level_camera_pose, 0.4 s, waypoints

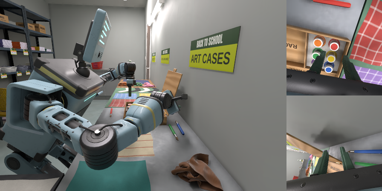R 185 228 771, 54 30 79, 37 76 -54, 30. L -99 265 1134, 0 100 0, -6 0 100, 45. Base. Camera 398, 0 23 97, 100 -2 0
R546557443554530579537576446030 L475566534500600500494500600045 B500500500

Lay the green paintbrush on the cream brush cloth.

R544562437561553559489579440030
